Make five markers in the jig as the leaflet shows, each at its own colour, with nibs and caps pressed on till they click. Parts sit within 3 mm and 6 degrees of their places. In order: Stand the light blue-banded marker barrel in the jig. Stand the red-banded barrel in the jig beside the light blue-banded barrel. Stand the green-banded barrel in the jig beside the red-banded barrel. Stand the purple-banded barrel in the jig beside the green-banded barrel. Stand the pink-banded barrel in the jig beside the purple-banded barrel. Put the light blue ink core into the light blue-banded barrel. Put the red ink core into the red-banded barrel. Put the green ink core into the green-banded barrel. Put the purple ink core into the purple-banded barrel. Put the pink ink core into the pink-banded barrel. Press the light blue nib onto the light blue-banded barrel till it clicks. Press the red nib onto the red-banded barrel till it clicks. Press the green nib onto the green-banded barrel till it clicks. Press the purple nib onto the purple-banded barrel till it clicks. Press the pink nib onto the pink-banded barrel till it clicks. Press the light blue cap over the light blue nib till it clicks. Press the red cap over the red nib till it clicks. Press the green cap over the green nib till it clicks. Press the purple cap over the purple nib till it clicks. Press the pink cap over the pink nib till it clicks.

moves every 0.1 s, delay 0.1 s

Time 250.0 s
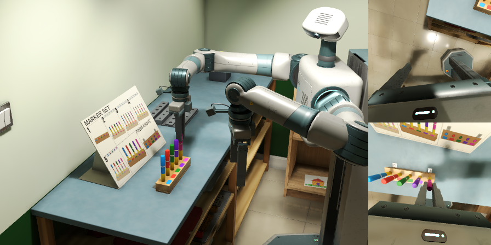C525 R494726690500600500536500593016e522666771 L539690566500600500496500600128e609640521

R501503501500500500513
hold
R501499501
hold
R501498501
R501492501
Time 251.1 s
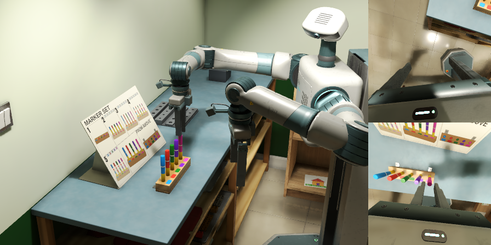C525 R495716690500600500536500593029e521662770 L539690566500600500496500600128e609640521

R531461490e501470493
R533472489e501476493
R528484491
R519491494
R511495497
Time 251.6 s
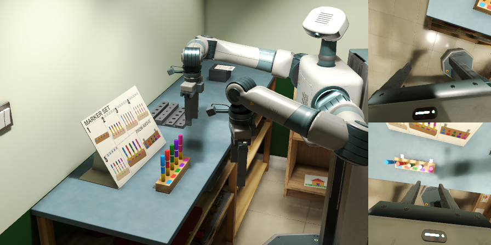C525 R506702686500600500536500593060e522650768 L539690566500600500496500600128e609640521

hold
hold
hold
hold
hold
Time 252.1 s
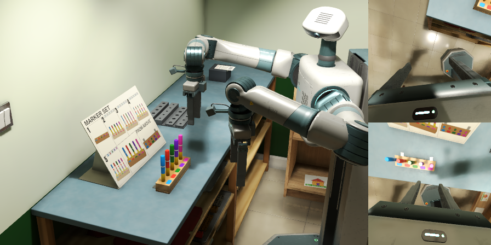C525 R508702685500600500536500593060e522650767 L539690566500600500496500600128e609640521

hold
hold
hold
hold
hold
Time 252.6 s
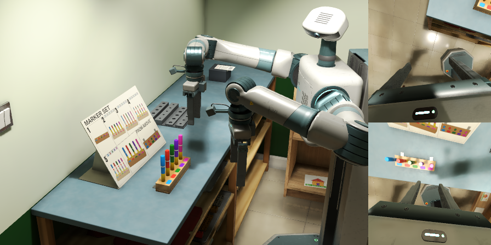C525 R508702685500600500536500593060e522650767 L539690566500600500496500600128e609640521

done
